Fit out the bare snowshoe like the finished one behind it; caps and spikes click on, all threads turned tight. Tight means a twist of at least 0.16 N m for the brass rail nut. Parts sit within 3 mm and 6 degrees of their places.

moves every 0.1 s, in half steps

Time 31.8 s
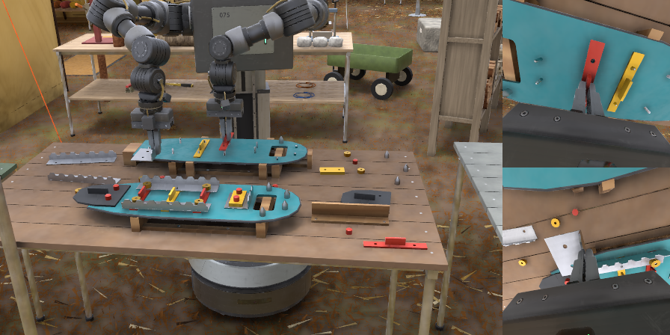C524 R426651626500600500599500485002e393555672 L475660671500600500401500515005e531565675

L501532502
L501526502
L501520502
L500512500
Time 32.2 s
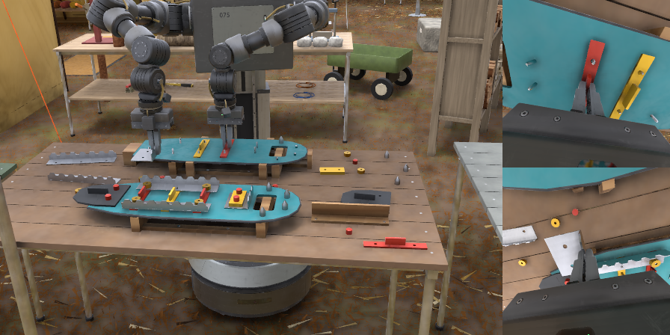C524 R426651626500600500599500485002e393556672 L475666672500600500401500514005e530569674

L500506500500500500517
hold
hold
hold
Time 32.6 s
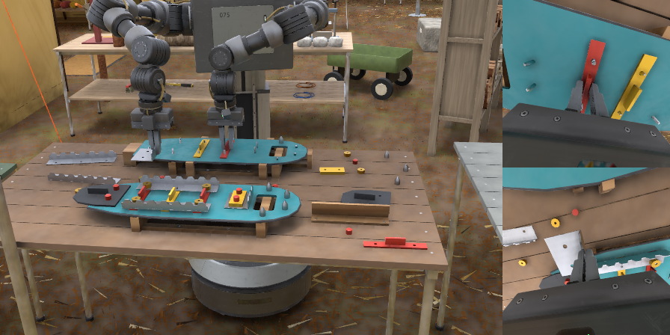C524 R426651626500600500599500485002e393556672 L475667672500600500401500515021e530570674

hold
hold
R503498501 L500496500
R515498508 L500484500
R533498517 L502466499
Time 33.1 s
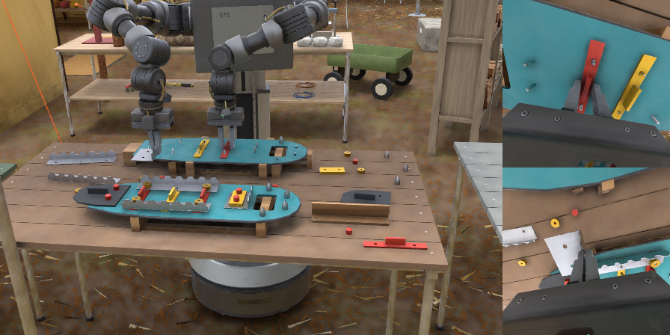C524 R427651626500600500599499485002e393555672 L475666671500600500401500514022e530569674

R563498532 L517438501
R588498545 L540422502500500500510
R611498557 L580432502
R625498563 L615460505e611460492
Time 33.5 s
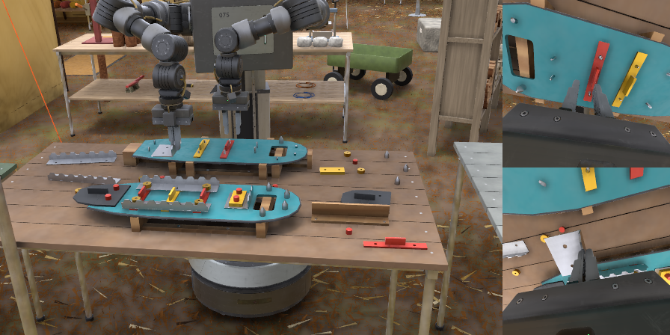C524 R442651634500600499599500485002e399555670 L483653672500600499401500515031e539560674

R629500564 L636484505502498499500e628476495
R629500564 L640496504e633484502
R628500564 L640500504
R626500565 L637500507500498500500
